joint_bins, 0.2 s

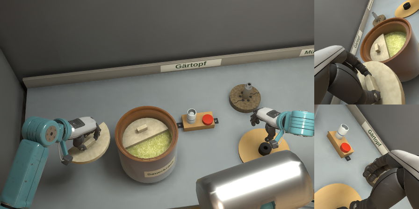R joints 98 64 -90 134 57 -67 57, 465 -199 158, 0 0 -100, 95 32 0, 55, tips 15 12 124, 21 82 126, 4 82 125. L joints 88 85 -57 110 111 -75 -24, 449 365 269, 1 0 -100, -65 76 0, 18, tips 15 -23 124, 17 -68 125, 6 -45 63. Torso joints 229. Base. Camera -90 213 1267, 54 -6 -84, -14 -99 -2

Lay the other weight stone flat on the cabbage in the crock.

117 144 110 125 113 159 113 148 128 128 128 128 128 128 128 128 128 144 107 120 138 125 124 141 7 128 128 128 128 128 128 128 128 128 127 128 128 128
